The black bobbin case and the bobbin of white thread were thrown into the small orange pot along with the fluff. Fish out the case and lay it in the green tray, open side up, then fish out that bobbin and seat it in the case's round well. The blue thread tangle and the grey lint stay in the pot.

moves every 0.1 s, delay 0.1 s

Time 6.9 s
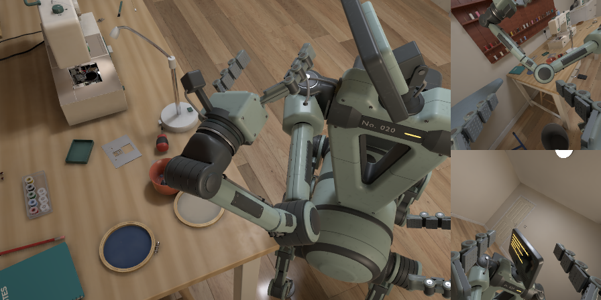C550 R520605378546479586572452450116e539685348 L575659322408530524531522593116e678711319

R491506494502493498500e512502499
R495504497501496499500e508499499
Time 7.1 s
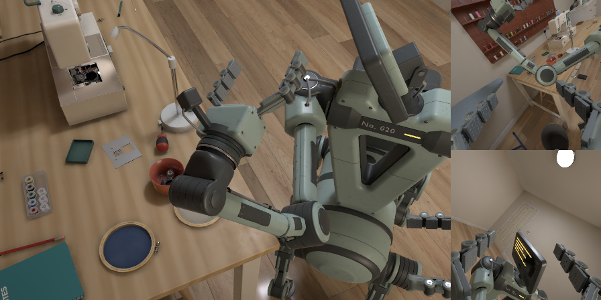C550 R517607376540477589574451454116e542686348 L575658322408530524531522593116e678711319

R499501499e502500500
hold
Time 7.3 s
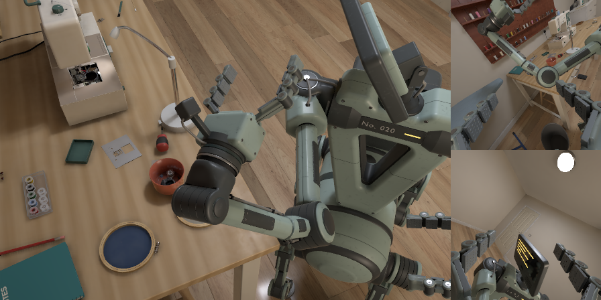C550 R517607376538476589575451455116e543685348 L575658322408530524531522593116e678711319

R500500500
hold
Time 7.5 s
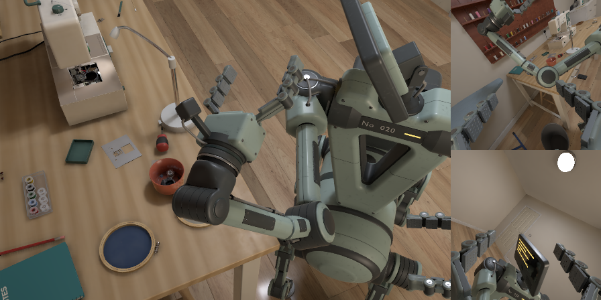C550 R517607376538476589575451455116e543686348 L575658322408530524531522593116e678711319

R499501501499499500460
R494503509498497499460e498505501
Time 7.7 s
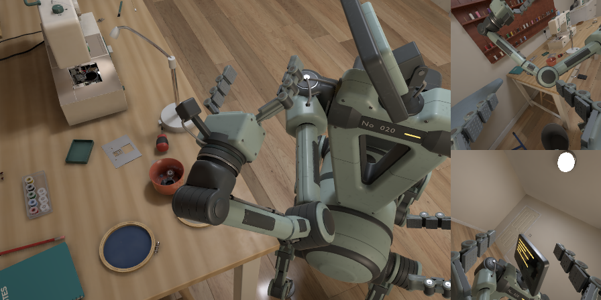C550 R516608376537477590575450456116e543685348 L575658322408530524531522593116e678711319

R488507519496494497460e494509501
R476516534491488495500e489517503
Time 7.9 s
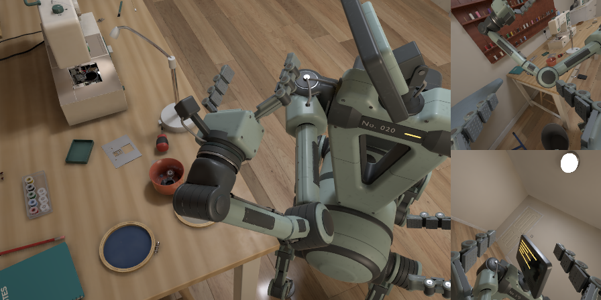C550 R512610382531480593576446464116e542688349 L575658322408530524531522593116e678711319

R465523546487482494500e484522505
R457530553485478492460e479524507
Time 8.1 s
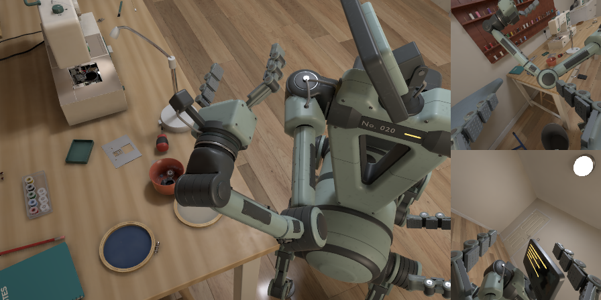C550 R506614390520487597577441476104e538692350 L575658322408530524531522593116e678710319

R452535555483476491460e480523508
R451538550482474491460e489514505
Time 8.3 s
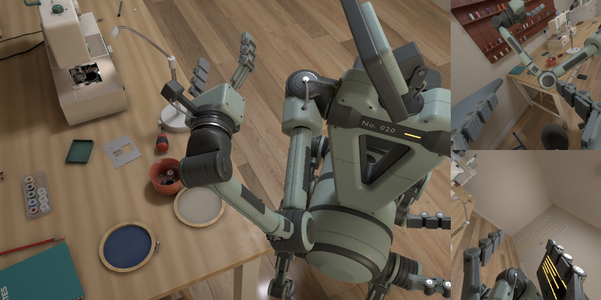C550 R496622403502499600575434498076e533697351 L575658322408530524531522593116e678711319

R452540543482474491460e494508503
R456541534482474491460e493505503
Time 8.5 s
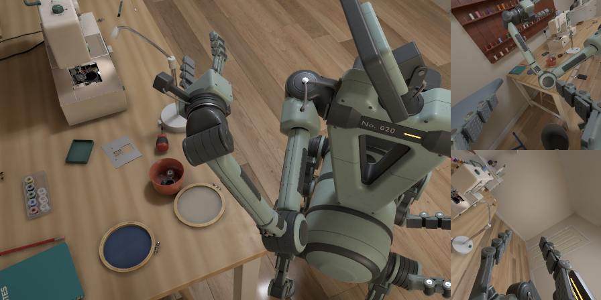C550 R483633414479517596566430527041e532699352 L575658322408530524531522593116e678711319

R458541527482473491469e499499500
R463541520482473491500e500493499
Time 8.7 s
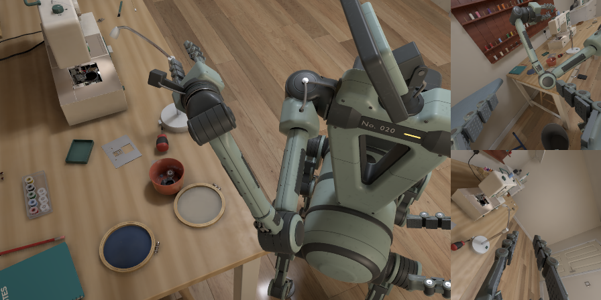C550 R476639419466528590558431543020e531700352 L575658322408530524531522593116e678711319

R468540514481474490500e502487496
R473539508481473490500e500481496
